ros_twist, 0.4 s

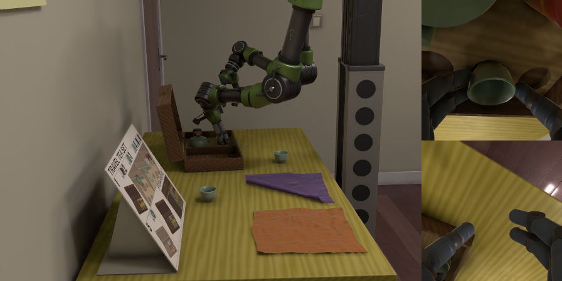R 367 -390 136, 2 9 -100, -78 -62 -7, 39, tips 0 -29 145, 12 28 146, -12 28 146. L 386 -158 42, -29 -20 -93, 29 -95 12, 47, tips 0 33 145, 12 -31 146, -12 -31 147. Base. Camera 236 1889 619, 9 -96 -27, -100 -9 -3

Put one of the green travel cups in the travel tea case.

right_twist: {linear: {x: 0.000, y: 0.000, z: 0.000}, angular: {x: 0.00, y: 0.00, z: 0.00}}
right_gripper: {position: 0.039}
right_thumb: {thumb_x: 0.000, thumb_y: 0.000, thumb_z: 0.000}
right_index: {index_x: 0.000, index_y: 0.000, index_z: 0.000}
right_middle: {middle_x: 0.000, middle_y: 0.000, middle_z: 0.000}
left_twist: {linear: {x: -0.001, y: 0.000, z: 0.001}, angular: {x: 0.00, y: 0.00, z: 0.00}}
left_gripper: {position: 0.052}
left_thumb: {thumb_x: 0.000, thumb_y: 0.000, thumb_z: 0.000}
left_index: {index_x: 0.000, index_y: -0.006, index_z: -0.001}
left_middle: {middle_x: 0.000, middle_y: 0.000, middle_z: 0.000}
cmd_vel: {linear: {x: 0.000, y: 0.000}, angular: {z: 0.000}}
